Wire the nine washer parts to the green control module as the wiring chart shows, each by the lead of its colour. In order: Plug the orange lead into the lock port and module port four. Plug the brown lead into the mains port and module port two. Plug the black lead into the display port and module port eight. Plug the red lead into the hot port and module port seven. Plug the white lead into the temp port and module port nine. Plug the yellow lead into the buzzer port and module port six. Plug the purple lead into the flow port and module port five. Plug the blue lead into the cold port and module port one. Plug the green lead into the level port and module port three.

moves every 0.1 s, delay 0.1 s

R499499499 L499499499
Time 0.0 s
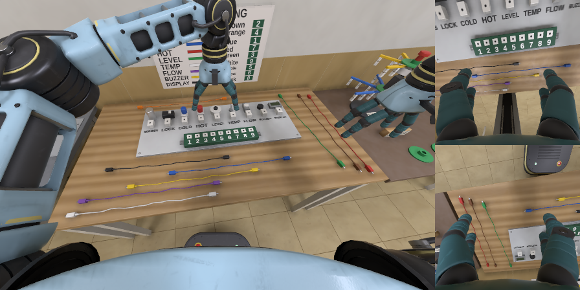C554 R604574317500600500400500500112t519434631i519566631m481566631r481434631e624529243 L499573344500600500600500500112t519566631i519434631m481434631r481566631e436529301

L499500498
L501500497500500498500
R499499498 L504501495499499495500e497498499
L508502491497498492500e495495498
L511503487495497488500e491493497
L515503484493494484500e488491496
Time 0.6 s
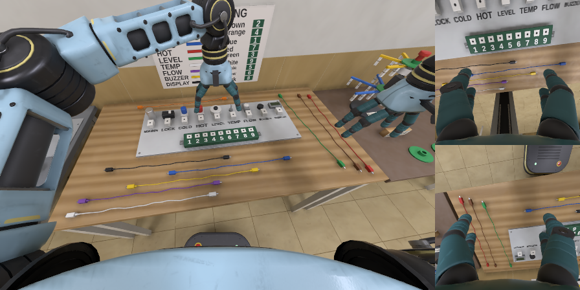C554 R604574317500600500400500500112t519434631i519566631m481566631r481434631e624529243 L502574342508600497600492502112t519566631i519434631m481434631r481566631e434528300

L518503480491491481500e484490494
L520500477488487477500e480488492
L521497476485483474500e477488491
L521493477481477471500e473487488
L519488482478470469500e471486486
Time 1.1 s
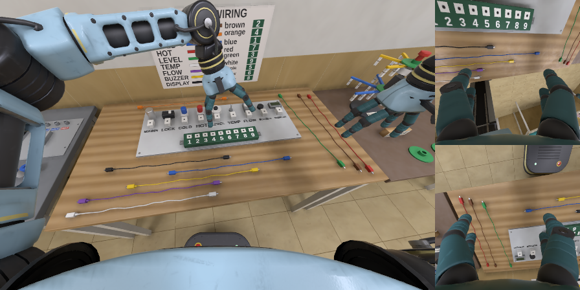C554 R604574317500600500400500500112t519434631i519566631m481566631r481434631e624529243 L512574332542590485589463526112t519566631i519434631m481434631r481566631e425523297

L516482490474462467500e469487483
L511477502470454466500e468488481
L505472516466447466500e470489481
L498469529462442467500e473490481
L493467539458440468500e479491483
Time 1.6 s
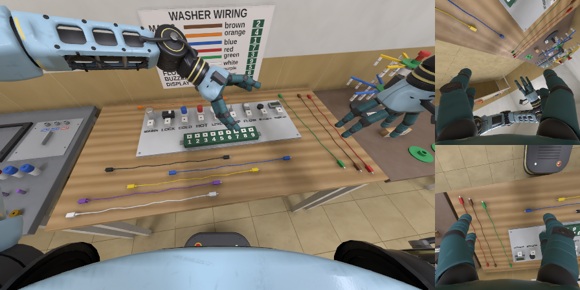C554 R604574317500600500400500500112t519434631i519566631m481566631r481434631e624529243 L518563335585552499526459587112t519566631i519434631m481434631r481566631e413516289

L492466544455441469500e486492487
L493466543452444470500e495492491
L498468537449449471500e502492496
L503472528447454471500
L508480517445457473500e512493502
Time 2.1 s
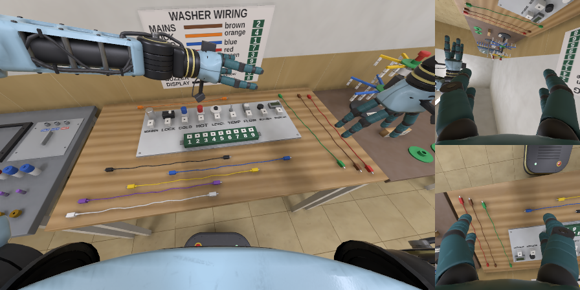C554 R604574317500600500400500500112t519434631i519566631m481566631r481434631e624529244 L518549353585530543448534578112t519566631i519434631m481434631r481566631e411512285

L508494506441459476500e515494503
L500520495435456482500e516495504
L482553485433451493500e514499506
L456581478438448507500e511502508
L430593475449448521500e508505508
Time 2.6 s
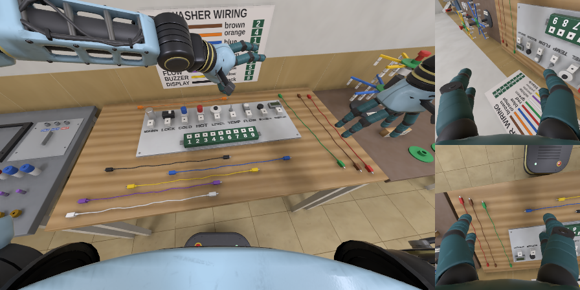C554 R604574317500600500400500500112t519434631i519566631m481566631r481434631e624529244 L513562352556563554438575476112t519566631i519434631m481434631r481566631e416510287

L409589474462450530500e504509509
L398576473473453536500e503511509
L397558473482457538500e502511508
L401541472488461538500e503511508
L410525473493466537500e503511508
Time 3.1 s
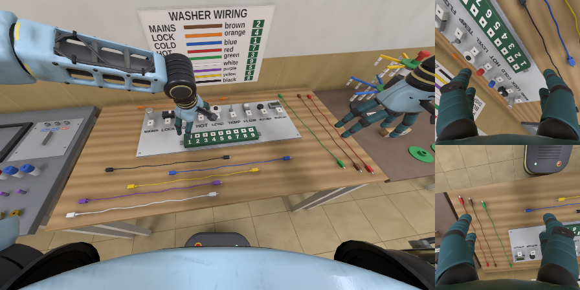C554 R604574317500600500400500500112t519434631i519566631m481566631r481434631e624529243 L471594341484592535456525414112t519566631i519434631m481434631r481566631e416515289

L421513474497471534500e503511508
L434504476499475531500e503509507
L446499479501480527500e503508506
L458496483502484523500e504506505
L468495487503488518500e503505504
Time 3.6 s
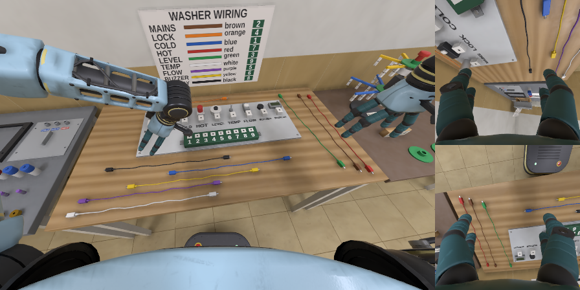C554 R604574317500600500400500500112t519434631i519566631m481566631r481434631e624529244 L442596331438576519482510402112t519566631i519434631m481434631r481566631e416518291

L479495492502492512500e503503503
L488497495501496507500e502502502
hold
hold
hold
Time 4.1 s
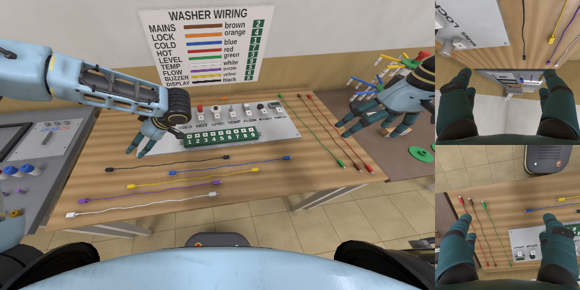C554 R604574317500600500400500500112t519434631i519566631m481566631r481434631e624529244 L437595329428568515488510401112t519566631i519434631m481434631r481566631e416519292

hold
hold
L498500499
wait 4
R500500498500501500500
R501503497500504500500
R504507496500508501500e502505497
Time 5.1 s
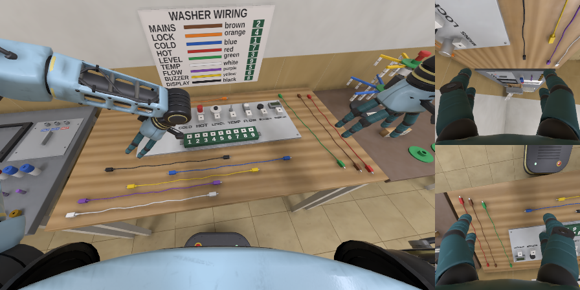C554 R604574317500600500400500501112t519434631i519566631m481566631r481434631e624530243 L437595329428568515488510401112t519566631i519434631m481434631r481566631e416519292

R506512494500513502500e504511494
R506517493499517503500e505516494
R504522492499521504500e505520495
R501528493498524505500e505525496
R494532495497526506500e505530498
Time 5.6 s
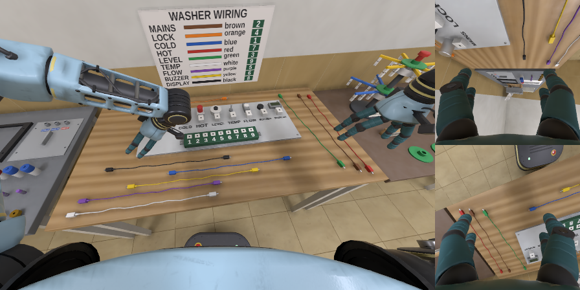C554 R607582315494600499404495527112t519434631i519566631m481566631r481434631e626537241 L437595329428568515488510401112t519566631i519434631m481434631r481566631e416519292

R486536498496527506500e505535505
R475538502495526505500e502539510
R464538506495525504500e499542520
R454535510495523503500e496538526
R444530514495521501500e491533536
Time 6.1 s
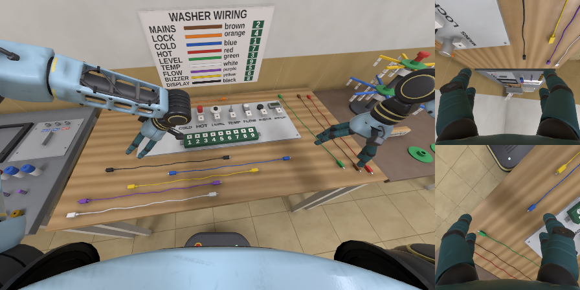C554 R596599316486599496422491563112t519434631i519566631m481566631r481434631e627554246 L436596329428568515488510401112t519566631i519434631m481434631r481566631e416519292

R437524516496518497500e487524544 L498499499
R434518516498516493500e483512550
R434512514500515489500e480501552
R439507511502513485500e476490554
R446504507504512482500e473482552
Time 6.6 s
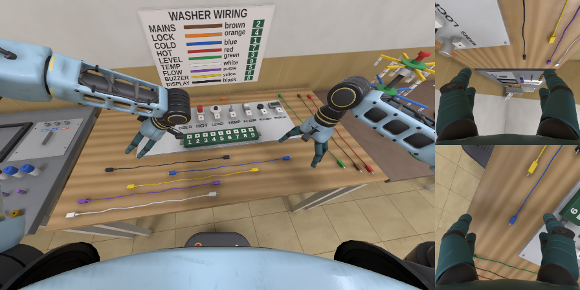C554 R569607323496600495440502580112t519434631i519566631m481566631r481434631e619559267 L436595328428568515488510401112t519566631i519434631m481434631r481566631e416519292

R458502503506512479500e470472549
R472500501509512476500e470464542 Le499501500
R486497501511513474500e468457536
R500493504514513474500e468452528
R512489506516514474500e470452520
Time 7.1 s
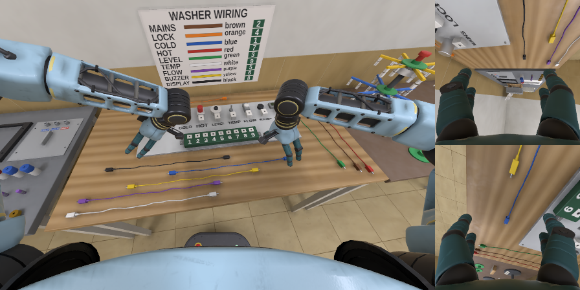C554 R558607325531595505458509590112t519434631i519566631m481566631r481434631e607543285 L436595328428568515488510401112t519566631i519434631m481434631r481566631e416519292

R521485508518514475500e472454513
R526481509518513477500e475458507
R528479508517512479500e478462503
R526480507516510482500e480468501
R523482506514509486500e484474499
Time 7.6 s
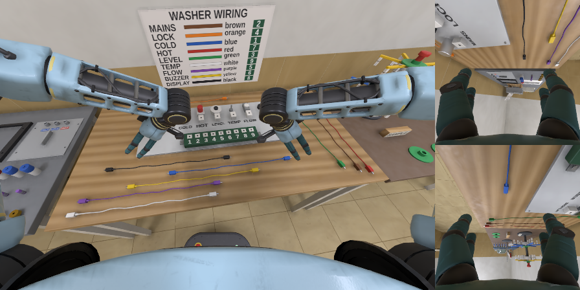C554 R569599329563576518477495597112t519434631i519566631m481566631r481434631e597525288 L436595328428568515488510401112t519566631i519434631m481434631r481566631e416519292

R517485504510506490500e488481499
R511490502506504494500e492489499
hold
hold
hold
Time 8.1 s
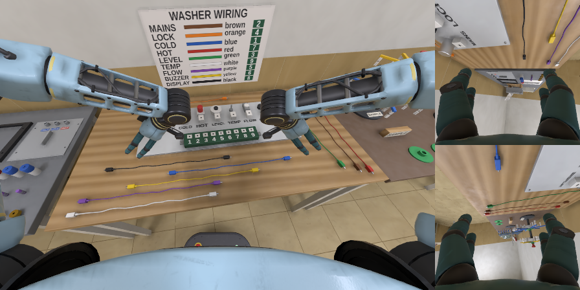C554 R574595331571567521482488598112t519434631i519566631m481566631r481434631e594520287 L436595328428568515488510401112t519566631i519434631m481434631r481566631e416519292

hold
hold
hold
R499499498
hold
R500499498
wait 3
B503501501
B509504503
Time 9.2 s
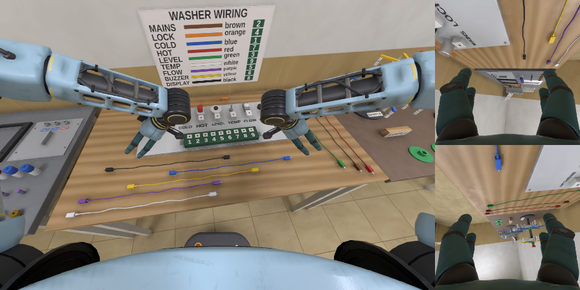C554 R574595331571567521482488598112t519434631i519566631m481566631r481434631e594520287 L436595329428568515488510401112t519566631i519434631m481434631r481566631e416519292

R499500500 B518509505
L498501501500500500500 B527513507
B535517510
L498501501 B541520512
B546522513
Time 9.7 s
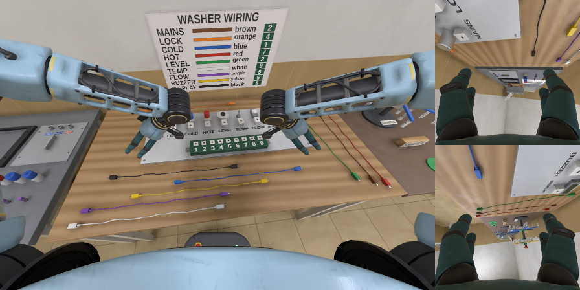C554 R574595331571568521482488598112t519434631i519566631m481566631r481434631e593520287 L436595329428568515488510401112t519566631i519434631m481434631r481566631e416519292

B550524514
B552525515
B552525515
B551524515
B548523514
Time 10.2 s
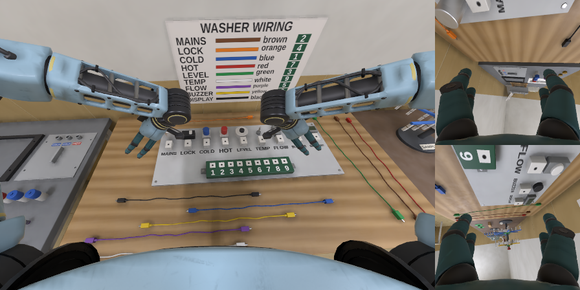C554 R574595330571567521482488598112t519434631i519566631m481566631r481434631e594520287 L437595328428568515488510401112t519566631i519434631m481434631r481566631e416519291

B543521513
B537518511
B531515509
B523511507
B514507504
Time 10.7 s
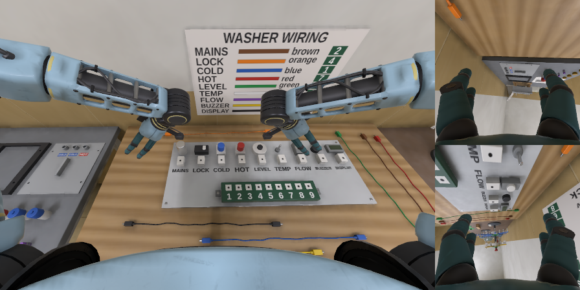C554 R574595330571567521482488598112t519434631i519566631m481566631r481434631e594520286 L437595328428568515488510401112t519566631i519434631m481434631r481566631e417519291

hold
hold
hold
hold
hold
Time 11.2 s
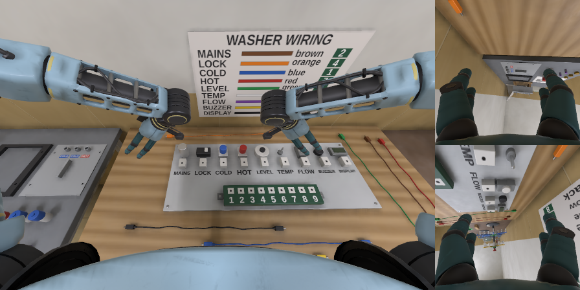C554 R574595331571568521482488598112t519434631i519566631m481566631r481434631e594520287 L436595328428568515488510401112t519566631i519434631m481434631r481566631e416519292

hold
hold
hold
hold
hold
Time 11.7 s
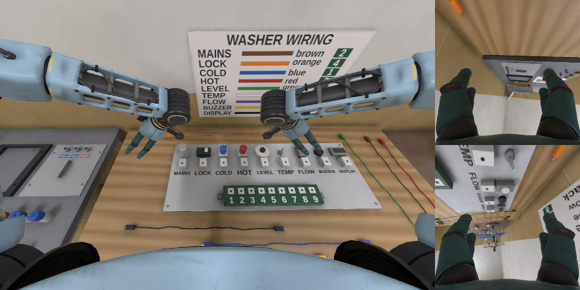C554 R574595331571567521482488598112t519434631i519566631m481566631r481434631e594520287 L436595328428568515488510401112t519566631i519434631m481434631r481566631e416519292

hold
R499500502t500507500i500493500m500493500r500507500 L500500503t500493500i500507500m500507500r500493500
R498500505t500512500i500488500m500488500r500512500 L501500506t500488500i500512500m500512500r500488500
R496501509t500511500i500489500m500489500r500511500 L502501510t500489500i500512500m500512500r500488500
R495502511499500500500t500511500i500489500m500489500r500511500 L502502514t500489500i500511500m500511500r500489500
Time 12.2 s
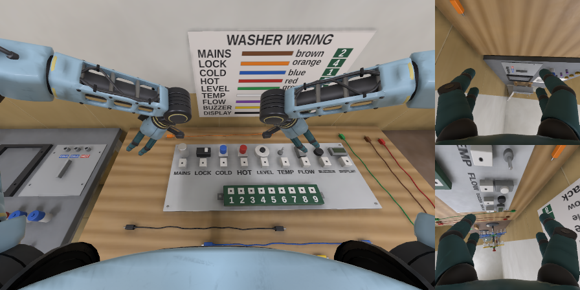C554 R574595332571567521482488598095t519445631i519556632m481556632r481444632e593520288 L437595330428568515488510401095t519555631i519444631m481444631r481556631e417519292

R495502514t500511500i500489500m500489500r500511500 L502503517t500489500i500511500m500511500r500489500
R495502515t500511500i500489500m500489500r500511500 L502503518t500489500i500511500m500511500r500489500
R494503515499500500500t500511500i500490500m500489500r500510500 L503503518t500489500i500511500m500511500r500489500
R494503515t500511500i500490500m500490500r500510500 L503503518t500489500i500511500m500511500r500489500
R494503516499500500500t500511500i500489500m500489500r500511500 L503504518t500489500i500511500m500511500r500489500
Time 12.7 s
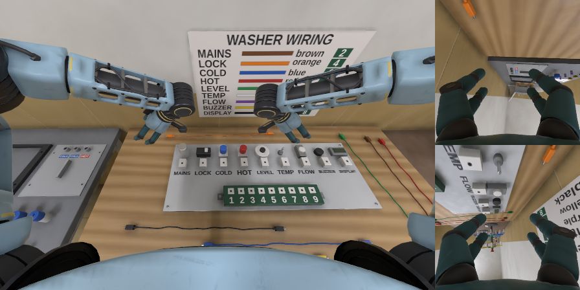C554 R571597339571568519483490598063t519462631i519541632m481541632r481459632e588522291 L438597338428568515488509401063t519538631i519459631m481459631r481541632e420522295

R494503516499500500500t500512500i500489500m500489500r500511500 L503505518t500488500i500511500m500511500r500489500
R494504516499500499500t500512499i500489499m500489499r500511499 L503506518t500488500i500512500m500512500r500488500
R494505515498500499500t500513499i500488499m500488499r500512499 L502507518501500500500t500487500i500512500m500512500r500488500
R494505515t500506500i500487500m500487500r500513500 L502507518t500494499i500513499m500513499r500487499
R495506514498500500500t500505500i500490500m500490500r500510500 L502509517t500495499i500506499m500506499r500493499
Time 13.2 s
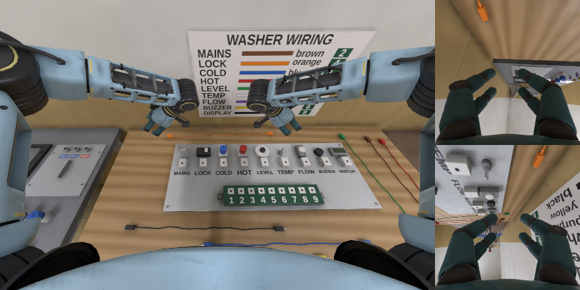C554 R569599346572568517484493598029t519479631i519525631m481524631r481475631e583525295 L439600347428568515489510401029t519521631i519476632m481476632r481524632e425526298

R495507514498500500500i500495500m500495500r500505500 L503510516t500497500i500506500m500506500r500494500e513509506
R495508514498500500500t500503499i500497499m500497499r500503499 L503511514t500494499i500507498m500507498r500493498
R495509514498500500500t500508498i500490497m500490497r500510497 L502512514t500499500i500503500m500503500r500498500
R495510512498500500500t500502500i500496499m500496499r500504499e484510508 L502514513
R496512511498500500500t500504499i500491498m500491498r500509498 L501515512i500499501m500499501e508519507
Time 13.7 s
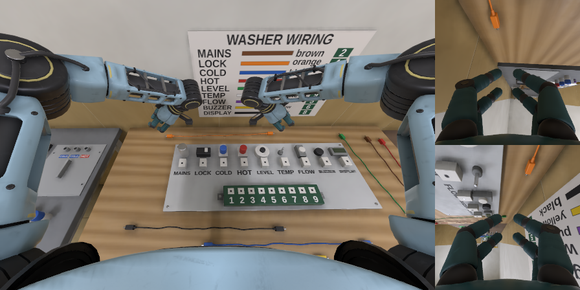C554 R567602353572568514484497599012t519486630i519514630m481514630r481486630e577530298 L440605354428568515489510401018t519517631i519483631m481483631r481517631e430531300

R496513510498500500500t500496501i500504501m500504501r500496501 L501516510501500500500e505523507
R496513509498500500500m500505502e490517507 L501517509
R496514508m500506502e493521507 L501517508
R497515508499500500500i500503501r500497501e493521506 L501518507
R499516507 L502518506e507520504
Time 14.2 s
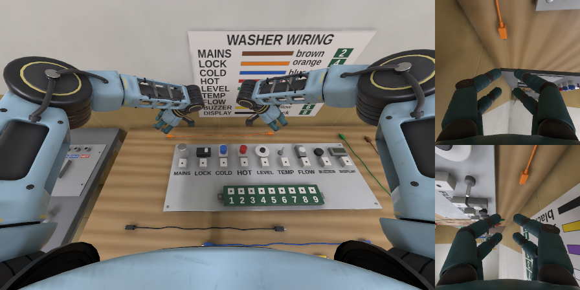C554 R565609357572568511485500599019t519482631i519518630m481517631r481482630e573537301 L441612358428568515489510401020t519518631i519482631m481482631r481518631e432539302

R499515505 L501517505e503522503
R498513504 L501515504
R498510503 L500512503
R499508502 L500510502
R499505500
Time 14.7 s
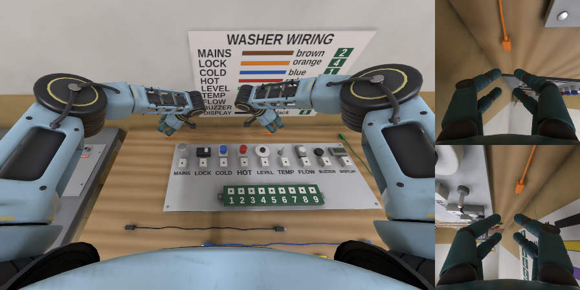C554 R565614359572568511485500599020t519482631i519518631m481518631r481482631e571541302 L441619360428568515489510401020t519518631i519482631m481482631r481518631e434545303

hold
L500500499
R500499499
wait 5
L501499498
hold
hold
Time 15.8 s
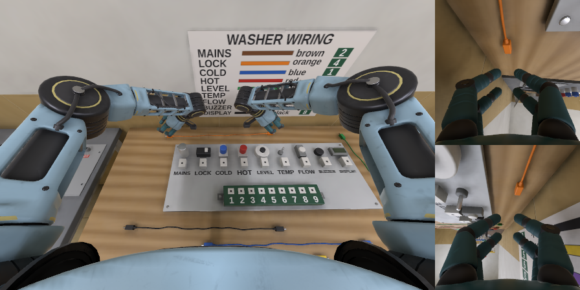C554 R565615359572568511485500599020t519482631i519518631m481518631r481482631e571541302 L442620360428568515489511401020t519518631i519482631m481482631r481518631e434546303

L500499499
hold
hold
R502506503503499500500e501509501 L500504501498497500500
R504513508506499500500e501517502 L501509502497494500500
R506522513508499501500 L501516504496493500500
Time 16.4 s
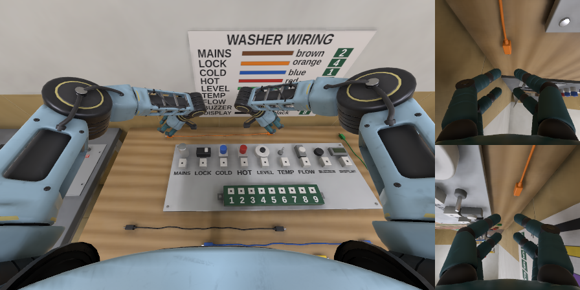C554 R565617361572568514484497599020t519482631i519518631m481518631r481482631e571544303 L442621361428568512492509401020t519518631i519482631m481482631r481518631e436548304

R506527514508499501500e499525502 L502519504496493500500
R504529511507498501500 L501520503496494500500
R503529507505498500500 L501518501498496500500
R502524503503499500500 L500516500499498500500
R500518500 L500514499
